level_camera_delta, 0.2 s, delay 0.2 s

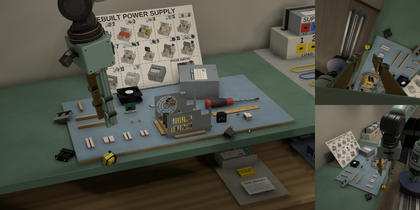R -166 653 1213, 12 99 8, -52 -1 86, 44. Base. Camera 816, -2 46 89, 100 3 0

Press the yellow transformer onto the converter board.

R501500501499500500500 B531536523
